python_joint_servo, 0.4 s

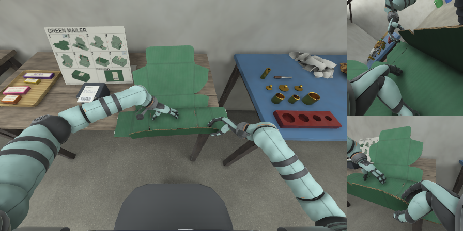R joints 3 39 -10 120 77 -61 52, 409 -172 828, -8 72 -69, 100 6 -5, 34, tips 13 16 105, 18 63 106, 3 63 105. L joints 59 38 -61 84 104 -60 -26, 496 43 786, 1 -3 -100, -9 100 -3, 81, tips 14 22 97, 17 -100 98, 4 -101 98. Torso joints 228. Base. Head 0 48. Camera 141 -1 1340, 56 0 -83, 0 -100 0
right.servo_j([0.059, 0.687, -0.169, 2.098, 1.350, -1.071, 0.914])
right.gripper.move(0.034)
right.move_thumb(0.013, 0.016, 0.105)
right.move_index(0.018, 0.063, 0.106)
right.move_middle(0.003, 0.063, 0.105)
left.servo_j([1.038, 0.665, -1.072, 1.458, 1.811, -1.045, -0.446])
left.gripper.move(0.081)
left.move_thumb(0.014, 0.022, 0.097)
left.move_index(0.017, -0.100, 0.098)
left.move_middle(0.004, -0.101, 0.098)
torso.move(0.228)
base.move(0.000, 0.000, 0.000)
head.move(0.000, 0.837)

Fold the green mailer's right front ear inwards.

right.servo_j([0.112, 0.736, -0.183, 2.065, 1.419, -1.188, 1.030])
right.move_thumb(0.012, 0.016, 0.105)
right.move_index(0.018, 0.062, 0.105)
left.servo_j([1.030, 0.657, -1.079, 1.445, 1.803, -1.042, -0.452])
left.move_thumb(0.016, 0.018, 0.099)
left.move_middle(0.003, -0.095, 0.101)
